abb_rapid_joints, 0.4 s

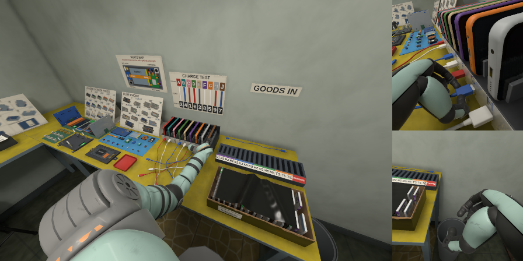R joints -6 63 6 128 88 -64 60, 381 -285 1014, 2 57 -82, 100 -3 0, 14, tips 14 21 91, 14 58 92, 6 37 62. L joints 25 12 18 67 -19 -82 142, 513 512 821, 51 26 -82, 38 -92 -6, 5, tips 13 -26 91, 15 -49 92, 6 -38 53. Torso joints 319. Base. Head 43 35. Camera 84 60 1462, 56 56 -61, 69 -73 -4
T_ROB_R: MoveAbsJ [-6.1,62.5,5.8,128.2,88.0,-63.7,60.0], vmax, fine, tool0;
T_ROB_R: g_MoveTo 13.5;
T_ROB_R: Set_thumb [14.3,21.2,90.9];
T_ROB_R: Set_index [14.1,57.7,91.7];
T_ROB_R: Set_middle [5.6,36.9,62.2];
T_ROB_L: MoveAbsJ [25.0,12.4,18.0,67.0,-19.0,-82.5,141.7], vmax, fine, tool0;
T_ROB_L: g_MoveTo 5.3;
T_ROB_L: Set_thumb [13.0,-25.7,91.3];
T_ROB_L: Set_index [15.2,-49.4,92.4];
T_ROB_L: Set_middle [5.7,-37.7,53.0];
Set_torso [318.5];
Set_base [0.0,0.0,0.0];
Set_head [43.4,35.4];

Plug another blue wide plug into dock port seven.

T_ROB_R: MoveAbsJ [-6.3,62.5,5.9,128.3,88.0,-63.7,60.0], vmax, fine, tool0;
T_ROB_R: Set_thumb [14.3,21.3,90.9];
T_ROB_R: Set_index [14.1,58.4,91.7];
T_ROB_R: Set_middle [5.6,36.9,62.3];
T_ROB_L: MoveAbsJ [22.7,10.5,19.6,71.9,-17.1,-83.4,141.0], vmax, fine, tool0;
T_ROB_L: g_MoveTo 11.0;
T_ROB_L: Set_thumb [12.8,-21.1,91.1];
T_ROB_L: Set_index [15.0,-53.2,91.7];
T_ROB_L: Set_middle [5.7,-37.7,53.1];
